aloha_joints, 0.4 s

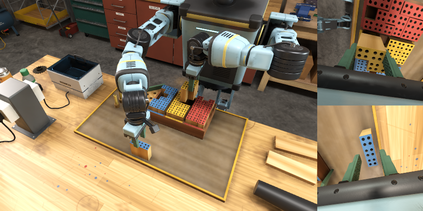R joints 108 6 -108 41 -74 82 -56, 631 -110 123, 0 0 -100, 100 0 0, 41. L joints 118 10 -95 118 101 -81 16, 290 -20 181, -1 -1 -100, 100 0 -1, 54. Torso joints 490. Base. Camera 1028 187 800, -63 -33 -71, -45 89 -2
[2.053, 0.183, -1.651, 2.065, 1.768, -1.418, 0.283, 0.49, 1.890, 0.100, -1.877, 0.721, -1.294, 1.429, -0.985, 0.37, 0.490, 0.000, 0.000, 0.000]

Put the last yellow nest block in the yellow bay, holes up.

[2.045, 0.173, -1.667, 2.078, 1.725, -1.401, 0.300, 0.39, 1.890, 0.099, -1.877, 0.721, -1.294, 1.429, -0.985, 0.37, 0.490, 0.000, 0.000, 0.000]
